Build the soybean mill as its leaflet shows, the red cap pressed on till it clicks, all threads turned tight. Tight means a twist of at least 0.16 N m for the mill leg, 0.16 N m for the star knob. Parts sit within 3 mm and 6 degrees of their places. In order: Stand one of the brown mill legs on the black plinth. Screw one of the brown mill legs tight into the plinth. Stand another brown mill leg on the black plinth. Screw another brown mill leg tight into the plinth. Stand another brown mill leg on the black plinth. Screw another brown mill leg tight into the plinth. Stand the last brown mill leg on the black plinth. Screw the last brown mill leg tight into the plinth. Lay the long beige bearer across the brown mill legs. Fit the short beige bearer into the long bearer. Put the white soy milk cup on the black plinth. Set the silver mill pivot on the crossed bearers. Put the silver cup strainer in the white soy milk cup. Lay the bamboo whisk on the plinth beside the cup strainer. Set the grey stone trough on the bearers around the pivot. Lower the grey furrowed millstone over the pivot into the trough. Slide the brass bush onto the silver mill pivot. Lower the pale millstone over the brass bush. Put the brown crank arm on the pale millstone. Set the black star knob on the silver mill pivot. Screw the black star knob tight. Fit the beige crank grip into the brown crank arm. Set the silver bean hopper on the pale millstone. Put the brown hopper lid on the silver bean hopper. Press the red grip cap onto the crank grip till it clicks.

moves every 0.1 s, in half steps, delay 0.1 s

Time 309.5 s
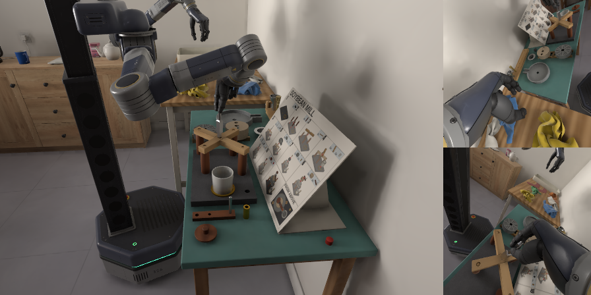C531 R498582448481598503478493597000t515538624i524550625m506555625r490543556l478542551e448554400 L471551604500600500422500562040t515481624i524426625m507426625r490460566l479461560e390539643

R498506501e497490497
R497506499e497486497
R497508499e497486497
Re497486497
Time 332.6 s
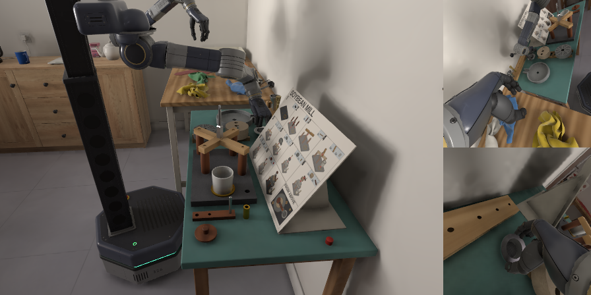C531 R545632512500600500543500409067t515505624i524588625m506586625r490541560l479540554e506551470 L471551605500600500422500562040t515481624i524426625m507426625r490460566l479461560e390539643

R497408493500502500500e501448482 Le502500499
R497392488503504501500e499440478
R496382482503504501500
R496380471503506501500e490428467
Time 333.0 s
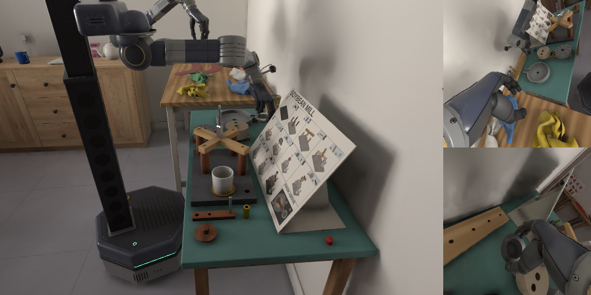C531 R545613511500600501541500409067t515505624i524588625m506586625r490541559l478540554e507540466 L471551605500600500422500562040t515481624i524426625m507426625r490460566l479461560e390539643

R495386459503510503500e483418466
R494394441506514504500e476428450
R492412423509518505500e477476427
R488442398511522504500e477524407
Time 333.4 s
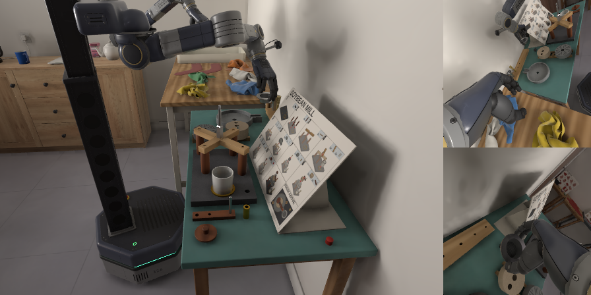C531 R544588502499600504534504406067t515505624i524588625m507586625r490541559l478540554e503523456 L471551605500600500422500562040t515481624i524426625m507426625r490460566l479461560e390539643

R487474381512526503500e470540402
R482496375510530502500e457528403
R475508378508530503500e447514410
R464510383507530501500e440502417
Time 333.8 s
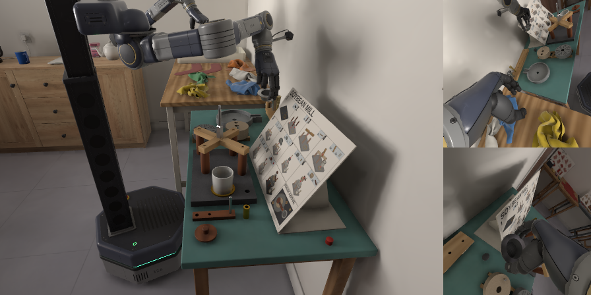C531 R542580478498599512516513402067t515505624i524588625m507586625r490541559l478540554e495528434 L471551604500600500422500562040t515481624i524426625m507426625r490460566l479461560e390539643

R455510387502528499500e431494423
R446508391498528501500e426484432
R440508393496528502500e426486441
R433508398494526501500e425490448
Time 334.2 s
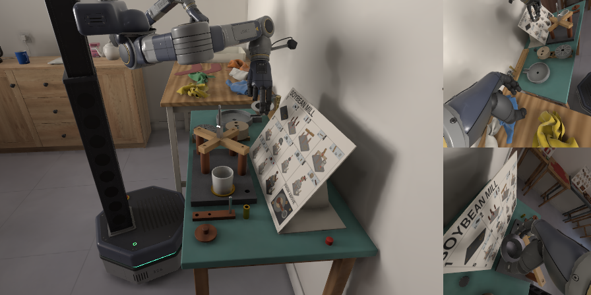C531 R532582453501599515494515401067t515505624i524588625m507586625r490541559l478540554e480527416 L471551605500600500422500562040t515481624i524426625m507426625r490460566l479461560e390539643

R429510402490526502500e422482456
R423514405488526503500t499507500i499497500e424482466
R423520409489524505500e425496468
R427534414489524505500e431500473
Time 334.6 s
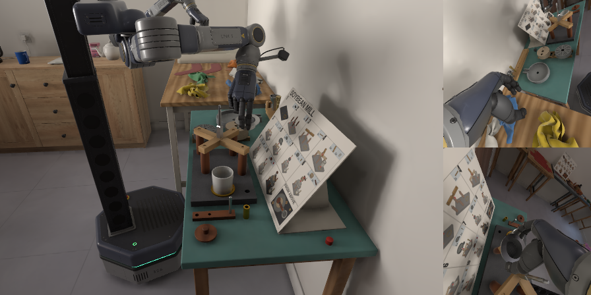C531 R517585431503600509474509404067t515505624i524588625m506586625r490541559l478540554e462524406 L471551604500600500422500562040t515481624i524426625m507426625r490460566l479461560e390539643

R432550420491522504500e445496485
R447564440493516503500e466494493
R465568461495510502500e488500497
R480560478496506502500e504504500
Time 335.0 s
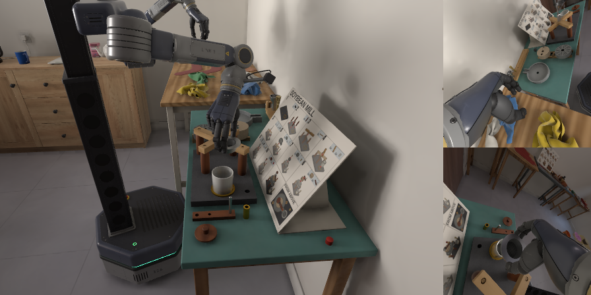C531 R503596413501600502459502409067t514505624i523588625m506586625r490541559l478540554e449523402 L471551604500600500422500562040t515481624i524426625m507426625r490460566l479461560e390539643

R489550490498504501500e511510500
R494536496t501507500m500496499
R497524499
R498512501
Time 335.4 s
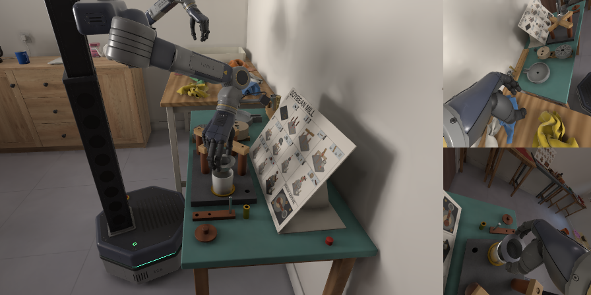C531 R500607410500600500456500410067t514505624i523588625m506586625r490541559l478540554e450525401 L471551604500600500422500562040t515481624i524426625m507426625r490460566l479461560e390539643

R497506499
hold
hold
R498498501
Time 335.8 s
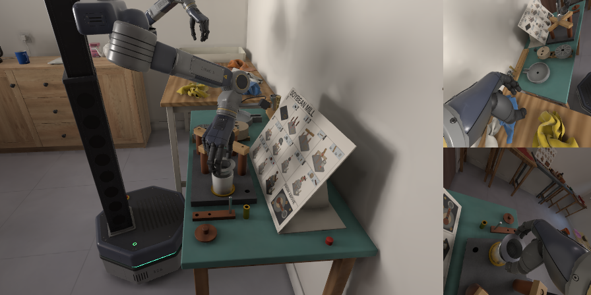C531 R500610410500600500456500410067t515505624i523588625m506586625r490541559l478540554e450527401 L471551604500600500422500562040t515481624i524426625m507426625r490460566l479461560e390539643

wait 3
R498502501499500503500
R500506500500500504500
R500510500
R498510501
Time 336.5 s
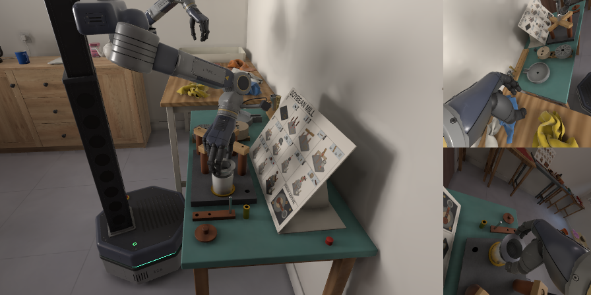C531 R500611410498600500456499410067t515505624i523588625m506586625r490541559l478540554e452527401 L471551605500600500422500562040t515481624i524426625m507426625r490460566l479461560e390539643

R498514501
R497518499
R497516499
R498514501
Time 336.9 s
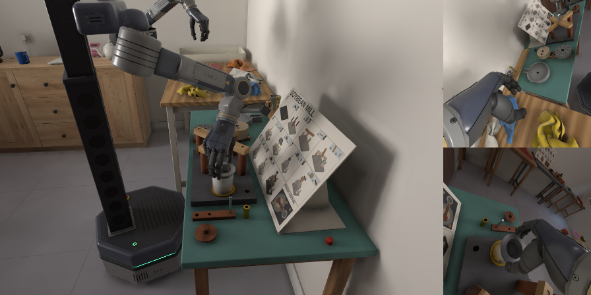C531 R500614410498600500456499410067t515505624i523588625m506586625r490541559l478540554e452530401 L471551604500600500422500562040t515481624i524426625m507426625r490460566l479461560e390539643

R498510501
R497506499
hold
hold
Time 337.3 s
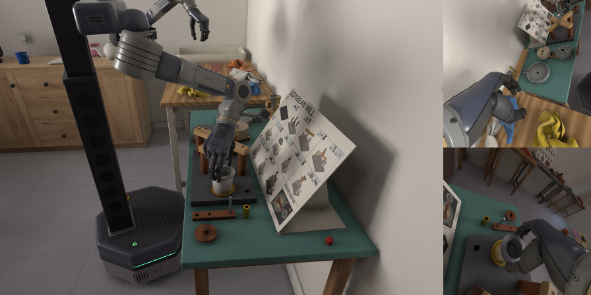C531 R500616410498600500456499410067t515505624i523588625m506586625r490541559l478540554e453531401 L471551605500600500422500562040t515481624i524426625m507426625r490460566l479461560e390539643

Rt500505500i500498500m500498500
Rt500502500i500499500m500499500
R498498501t500499500i500501500m500501500
Rt500498500i500502500m500502500
Rt500497500i500504500m500504500
Rt500496500i500505500m500505500
Rt500492500i500508500m500509500r500500502l500500502
Rt500494500r500500503
R497498499500502500500m500505500r500500504
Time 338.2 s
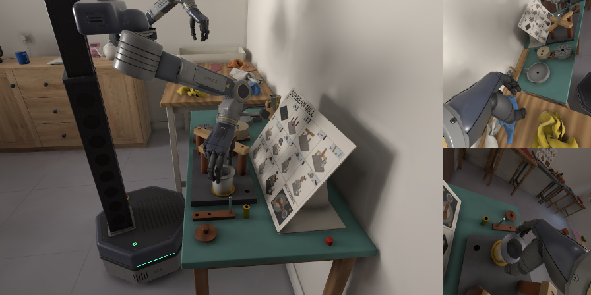C531 R500616410498600500456499410079t515499624i523594625m507592625r490541559l478540554e453531401 L471551604500600500422500562040t515481624i524426625m507426625r490460566l479461560e390539643

Rl500500502
Rr500500502
Rr500500502l500500502
hold
Rr500500502l501500501
